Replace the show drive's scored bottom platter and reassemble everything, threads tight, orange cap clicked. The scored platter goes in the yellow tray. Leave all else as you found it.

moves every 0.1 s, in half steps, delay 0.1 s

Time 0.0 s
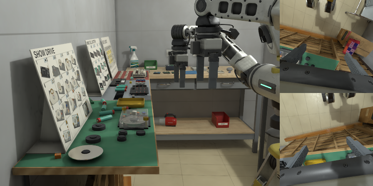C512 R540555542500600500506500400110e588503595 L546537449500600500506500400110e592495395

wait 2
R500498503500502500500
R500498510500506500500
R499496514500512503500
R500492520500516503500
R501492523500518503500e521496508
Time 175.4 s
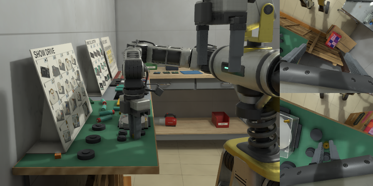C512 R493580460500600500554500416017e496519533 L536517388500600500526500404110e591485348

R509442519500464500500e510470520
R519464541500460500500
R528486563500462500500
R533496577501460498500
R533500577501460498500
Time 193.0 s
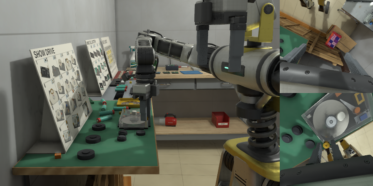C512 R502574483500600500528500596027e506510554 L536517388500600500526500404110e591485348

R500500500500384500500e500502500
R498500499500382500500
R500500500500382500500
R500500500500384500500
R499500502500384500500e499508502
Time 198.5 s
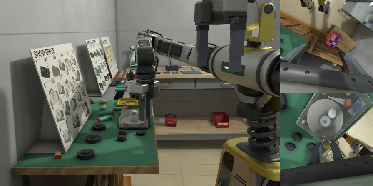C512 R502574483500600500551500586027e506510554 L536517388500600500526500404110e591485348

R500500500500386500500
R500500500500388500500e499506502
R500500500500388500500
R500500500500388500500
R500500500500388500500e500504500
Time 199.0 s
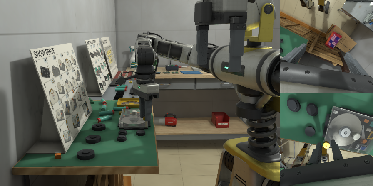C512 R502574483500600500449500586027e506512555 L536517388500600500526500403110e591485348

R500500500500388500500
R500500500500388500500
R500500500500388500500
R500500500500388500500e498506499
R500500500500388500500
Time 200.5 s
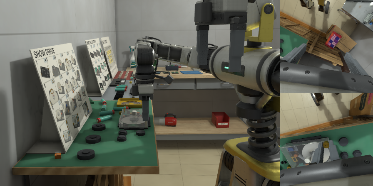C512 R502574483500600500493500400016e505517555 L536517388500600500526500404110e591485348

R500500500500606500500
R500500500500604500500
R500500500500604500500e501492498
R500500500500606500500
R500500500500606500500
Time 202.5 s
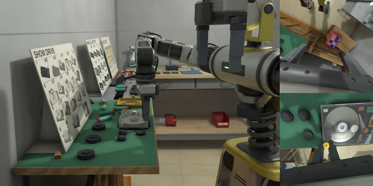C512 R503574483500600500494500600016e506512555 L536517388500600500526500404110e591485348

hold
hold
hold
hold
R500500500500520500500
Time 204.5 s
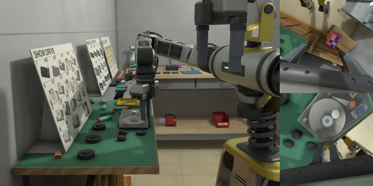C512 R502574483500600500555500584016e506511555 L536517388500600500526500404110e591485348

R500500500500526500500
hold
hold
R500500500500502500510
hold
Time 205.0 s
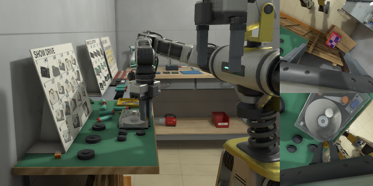C512 R502574483500600500567500575016e506511555 L536517388500600500526500404110e591485348

hold
hold
R500498500500498500500
R499482502500482500500e504486501
R497468508500466500503
R490472520500460500500
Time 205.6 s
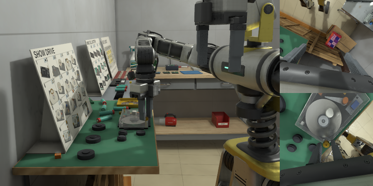C512 R503573483500600500565500576026e507509555 L536517388500600500526500404110e591485348

R481486536500460500500
R469494555500454500500
R462498571500448500500
R457500585500440500500
R452502591500432500500
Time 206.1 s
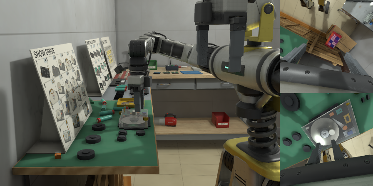C512 R496568495500600500525500597029e514512565 L536517388500600500526500404110e591485348

R450502595502430501500
R452500591502432501500
R456500582500438500500
R463502570500446500500
R472508551502454501500
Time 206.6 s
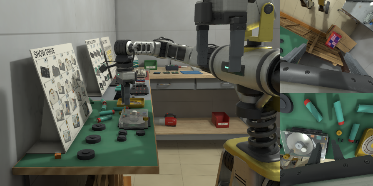C512 R482568520501600500463501593029e526519577 L536517388500600500526500404110e591485348

R482516534502458501500
R491528516500460500500e510504507
R496534505499462502500e505502504
R499522502499476502500
hold
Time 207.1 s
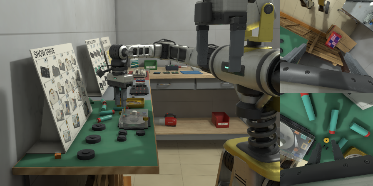C512 R478573528500600500432500573029e529521579 L536517388500600500526500404110e591485348

R500502500
hold
R500504500
R500520500
R503536500503500500500
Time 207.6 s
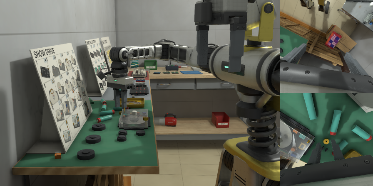C512 R478576528500600499427500569029e529521580 L536517388500600500526500404110e591485348

R503534500
R500520500
R500508500
hold
hold
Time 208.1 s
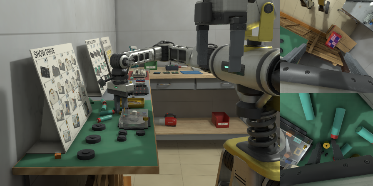C512 R478582528500600501427500569029e528523579 L536517388500600500526500404110e591485348

R500500500500500500479
hold
hold
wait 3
R500476500500494500500
R500454500500482500500
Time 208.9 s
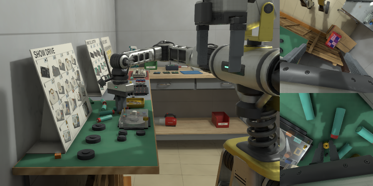C512 R478582528500600501427500569016e528523579 L536517388500600500526500404110e591485348

R500454500500446500500
R500466500498412499500
R500472497498396499500
R501476496500394500500e498488496
R503480492500394500500
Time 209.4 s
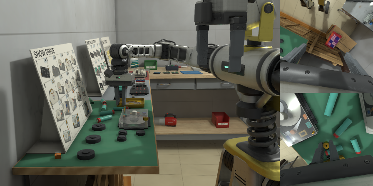C512 R478572528500600500401500516016e529521579 L536517388500600500526500404110e591485348

R504482488500394500500
R506488482500394500500
R505494479500394500500
R508498476500394500500
R509500474500394500500e489492492
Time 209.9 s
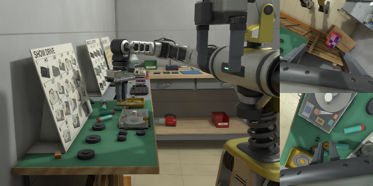C512 R479568524500600500435500424016e527520578 L536517388500600500526500403110e591485348

R509500474500394500500e489490492
R508502476500394500500
R507508480500394500500
R504514485500402500500
R500510493500438500500
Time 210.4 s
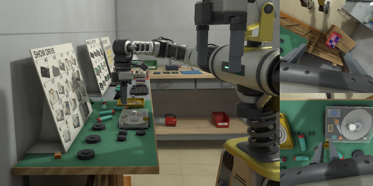C512 R482568517500600500530500405016e524519576 L536517388500600500526500404110e591485348

hold
hold
R502500501
R502500501501498498500
R502502501501484498500
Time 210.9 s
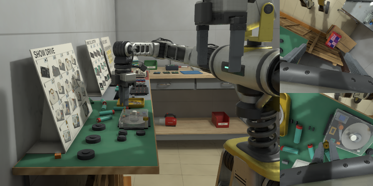C512 R482570517500600500555500416016e523520576 L536517388500600500526500404110e591485348

R502504501500472500500
R502508501500480500500
R500510500
R500512500
R500512500
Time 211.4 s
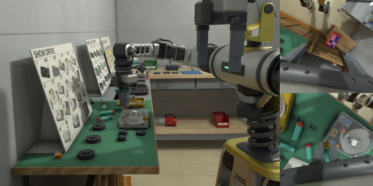C512 R482571517500600501566500425016e523520576 L536517388500600500526500404110e591485348

R500510500
R500512500
hold
hold
R500500500
hold
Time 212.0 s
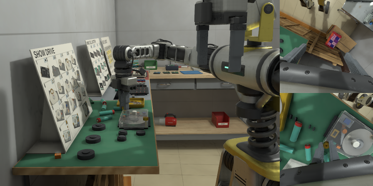C512 R482574517500600501566500425016e523521576 L536517388500600500526500404110e591485348

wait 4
R502500501500548500500
R502500501500598500500
R502500501500614500500
R502500501500616500500
R502500501500616500500e503496502
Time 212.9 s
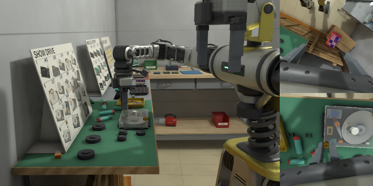C512 R482574517500600500514500401016e523521576 L536517388500600500526500404110e591485348

R502500501500616500500
R502500501500616500500
R502500501500616500500
R502500501503616500500e500494500
R502500501503616500500
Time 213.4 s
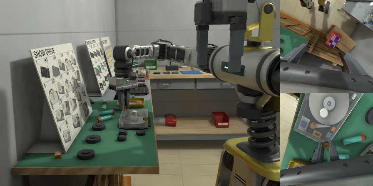C512 R482574517500600500417500444016e524521576 L536517388500600500526500404110e591485348

R502500501500616500500
R502500501500616500500
R502500501501616498500
R502500501501616498500e500494500
R502500501502616501500
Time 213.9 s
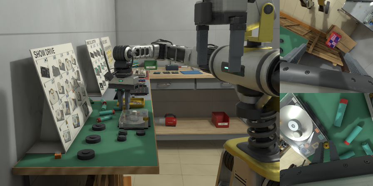C512 R482574517500600500413500549016e524521576 L536517388500600500526500404110e591485348

R502500501502616501500
R502500501501616498500
R502500501501616498500e502494501
R502500501501616498500
R502500501501616498500
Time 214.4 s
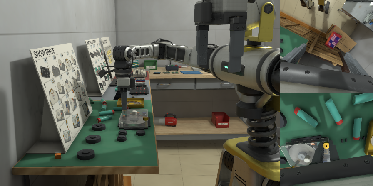C512 R482574517500600500505500600016e524520576 L536517388500600500526500404110e591485348

R502500501503618500500
R502500501503618500500
R502500501500616500500e500494497
R502500501500616500500
R502500501501616498500
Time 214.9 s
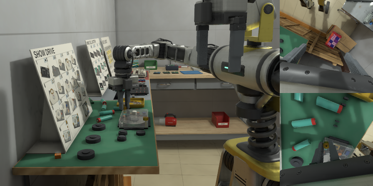C512 R482574517500600500592500539016e524520576 L536517388500600500526500404110e591485348

R502500501501608498500
R502500501501566498500
R502500501500522500500
hold
hold
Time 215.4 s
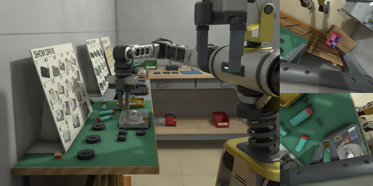C512 R482574517500600500594500467016e524520576 L536517388500600500526500404110e591485348

R500500500500454500511
R500500500500406500500e498498499
R500500500500390500500
R498500499500390500500
R500500500500392500500
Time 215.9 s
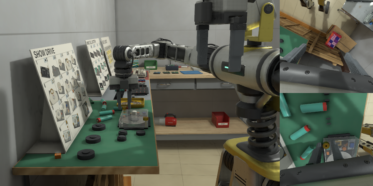C512 R482574517500600500598500522027e524520576 L536517388500600500526500403110e591485348

R500500500500392500500e502496501
R500498500500392500500
R498498499500390500500
R500500500500390500500
R500500500498392499500
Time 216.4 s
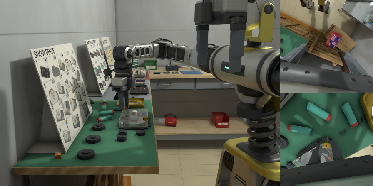C512 R482574517500600501530499595027e523520576 L536517388500600500526500404110e591485348

R500500500498392499500e502498501
R500500500500392500500
R500500500499390502500
R500500500500390500500
R500500500500392500500e500498500
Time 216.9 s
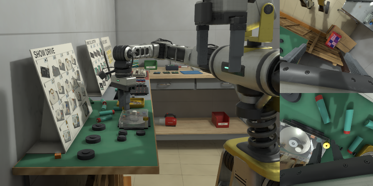C512 R482574517500600500433500574027e523521576 L536517388500600500526500404110e591485348

R500500500498392499500
R500500500498390499500
R500500500500390500500
R500500500500392500500
R500500500500392500500e502496501
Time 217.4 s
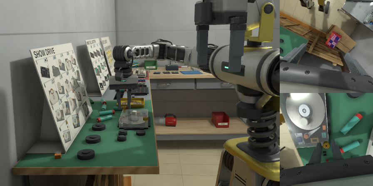C512 R482574517500600500402500479027e523521576 L536517388500600500526500404110e591485348

R500500500500392500500
R500498500500390500500
R500500500498390499500
R500500500498392499500
R502500501500392500500e502498501
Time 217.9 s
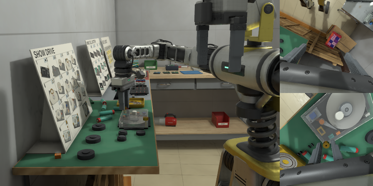C512 R482574517500600500468500405027e523521576 L536517388500600500526500404110e591485348

R500500500500392500500
R500500500500390500500
R500500500500406500482
R500500500500486500500
R500500500500572500500e500492497
